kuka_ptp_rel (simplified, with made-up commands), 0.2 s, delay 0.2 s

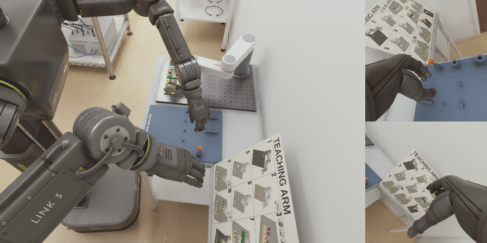R joints 138 80 -120 130 79 -74 51, 443 -301 354, 1 0 -100, 100 0 1, 81, tips 13 -10 103, 18 89 104, 3 90 105, -11 90 102, -24 88 86. L joints 88 23 -114 88 87 -29 3, 526 -18 106, -1 1 -100, -42 91 1, 24, tips 13 -21 105, 20 -58 106, 5 -58 105, -9 -34 55, -18 -33 49. Torso joints 771. Base. Camera 439 -487 807, 5 57 -82, 100 -5 2

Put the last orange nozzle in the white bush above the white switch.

R: PTP_REL {A1 0.00, A2 -0.07, A3 0.01, A4 0.04, A5 0.00, A6 -0.02, A7 0.10}
L: PTP_REL {A1 -1.55, A2 -2.86, A3 1.47, A4 -3.92, A5 1.43, A6 -0.89, A7 -2.93}
